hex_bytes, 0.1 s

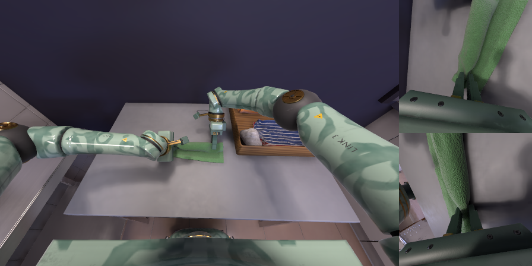R 65 516 330, -3 85 -52, 0 52 85, 17. L -111 505 318, 16 84 52, 0 52 -85, 8. Base. Head 0 52. Camera 1337, 0 79 62, 100 0 0

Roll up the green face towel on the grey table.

7FB7F67F57BD8007FDDD7800800800800800800ED7800800800800800
